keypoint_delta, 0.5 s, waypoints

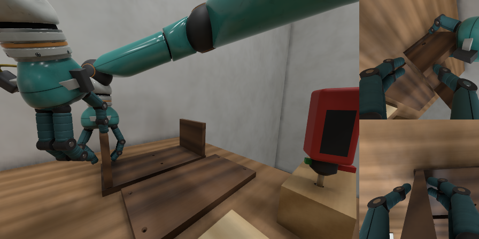R -223 157 336, 0 100 0, 83 1 56, 31, tips 0 -24 146, 12 24 147, -12 23 147. L -173 72 232, 0 89 46, 2 -46 89, 55, tips 0 36 146, 12 -36 147, -12 -36 147. Base. Camera 206, 0 14 99, 100 0 0

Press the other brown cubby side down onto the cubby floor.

R502509498508500502501498497t500500500i500500500m500500500 L500505502499516476499495502t500494499i500501500m500501500 B500500500
